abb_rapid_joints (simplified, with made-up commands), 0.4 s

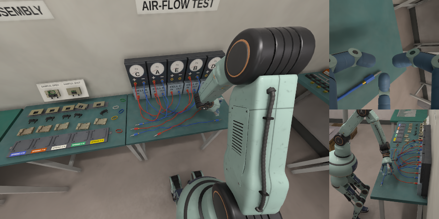R joints 8 28 123 84 -41 30, 435 -233 96, 23 -71 -67, -69 -60 40, 27, tips 0 -22 133, 18 11 133, -18 11 133. Torso joints 254. Base. Head -10 54. Camera 46 197 693, 58 -10 -81, -17 -98 0
MoveAbsJ [7.8,27.9,122.8,84.1,-41.1,30.1], v10, fine, tool0;
g_MoveTo 26.9;
Set_thumb [0.0,-21.7,132.6];
Set_index [18.3,10.8,132.7];
Set_middle [-18.5,10.8,132.9];
Set_torso [254.0];
Set_base [0.0,0.0,0.0];
Set_head [-10.0,54.0];

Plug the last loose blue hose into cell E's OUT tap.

MoveAbsJ [9.8,28.0,121.2,102.0,-38.4,26.3], v200, fine, tool0;
g_MoveTo 27.0;
Set_thumb [0.0,-21.4,132.8];
Set_index [17.8,10.1,132.4];
Set_middle [-18.6,11.0,133.0];
Set_head [-10.1,53.9];
